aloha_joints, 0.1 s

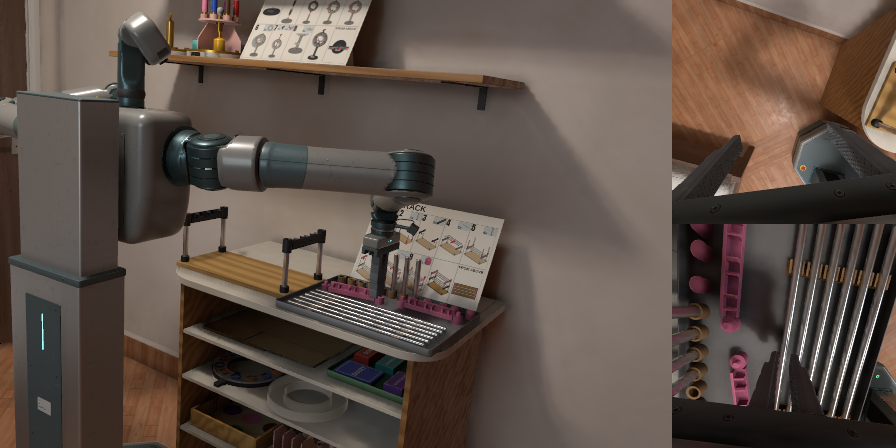R joints 101 73 -120 111 -94 71 -49, 498 -468 62, 0 0 -100, -100 5 0, 16. L joints 93 84 -75 122 -80 104 -118, 419 480 261, 0 0 -100, 39 -92 0, 128. Torso joints 665. Base. Camera -956 -1132 602, 85 47 -22, 50 -86 8
[1.617, 1.467, -1.315, 2.136, -1.402, 1.822, -2.053, 1.00, 1.762, 1.267, -2.086, 1.937, -1.637, 1.237, -0.854, 0.13, 0.665, 0.000, 0.000, 0.000]

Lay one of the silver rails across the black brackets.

[1.617, 1.467, -1.315, 2.136, -1.402, 1.822, -2.053, 1.00, 1.704, 1.260, -2.100, 1.903, -1.672, 1.176, -0.867, 0.13, 0.665, 0.000, 0.000, 0.000]
